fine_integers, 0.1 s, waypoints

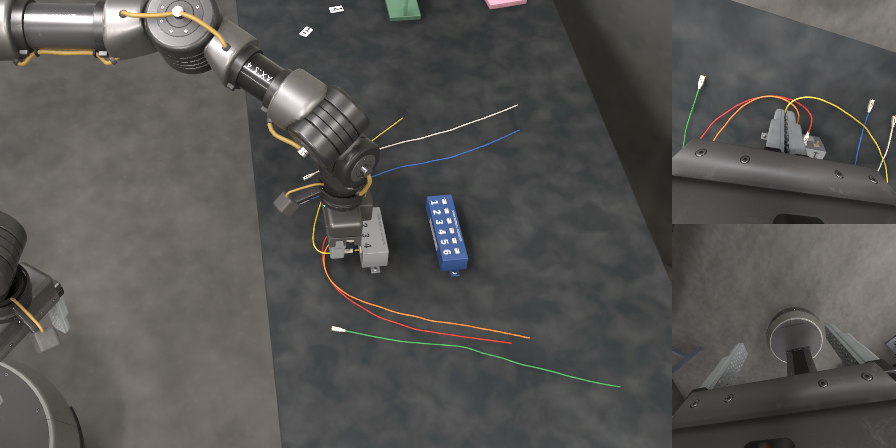R 457 7 181, 0 0 -100, 0 -100 0, 110. L 637 448 39, -2 -2 -100, -63 78 0, 3. Camera 1084 -360 1229, -31 55 -78, 86 51 2
45670,735,18123,31402,8,-3,11000,63660,44760,3863,10385,-29361,197,255

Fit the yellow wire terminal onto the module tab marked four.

45691,767,18178,31405,9,-3,11000,64102,45288,3807,10538,-29300,186,0
